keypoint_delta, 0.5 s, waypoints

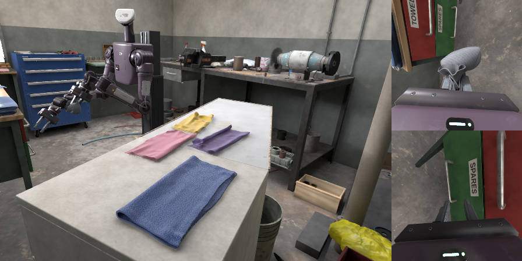R -949 543 1417, -37 64 -67, -49 -75 -44, 34. L -685 383 1340, -43 82 -38, 61 58 55, 16. Base. Camera 1160, 1 34 94, 100 -4 0

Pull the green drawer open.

R500542500501499500501499500 L500542500497498498502503503 B500500500
